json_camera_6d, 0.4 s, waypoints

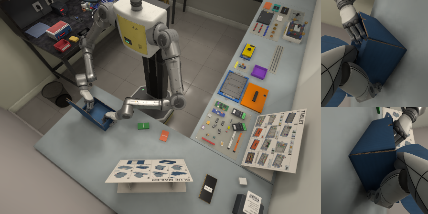R -565 18 1216, -33 89 32, 80 44 -41, 6, tips 17 41 133, 24 63 134, 7 64 136, -11 67 131. L -375 128 1151, -37 77 51, 82 53 -20, 6, tips 17 -42 131, 25 -64 135, 7 -65 135, -11 -66 131. Base. Camera 1092, 0 -49 -87
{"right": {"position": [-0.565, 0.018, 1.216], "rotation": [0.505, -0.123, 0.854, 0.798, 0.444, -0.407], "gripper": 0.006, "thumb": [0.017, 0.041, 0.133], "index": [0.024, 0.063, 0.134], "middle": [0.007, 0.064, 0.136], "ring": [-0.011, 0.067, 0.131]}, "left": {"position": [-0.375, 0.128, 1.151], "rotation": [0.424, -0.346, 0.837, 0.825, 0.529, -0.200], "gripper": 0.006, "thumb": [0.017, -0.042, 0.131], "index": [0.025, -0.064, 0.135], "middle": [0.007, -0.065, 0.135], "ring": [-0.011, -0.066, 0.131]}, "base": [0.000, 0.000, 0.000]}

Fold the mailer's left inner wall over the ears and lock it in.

{"right": {"position": [-0.570, 0.026, 1.230], "rotation": [0.469, -0.060, 0.881, 0.806, 0.436, -0.400], "gripper": 0.000, "thumb": [0.017, 0.049, 0.130], "index": [0.024, 0.061, 0.134], "middle": [0.007, 0.059, 0.133], "ring": [-0.011, 0.066, 0.131]}, "left": {"position": [-0.377, 0.139, 1.161], "rotation": [0.318, -0.235, 0.919, 0.824, 0.548, -0.145], "gripper": 0.000, "thumb": [0.015, -0.049, 0.130], "index": [0.024, -0.060, 0.134], "middle": [0.007, -0.057, 0.132], "ring": [-0.011, -0.062, 0.129]}, "base": [0.000, 0.000, 0.000]}
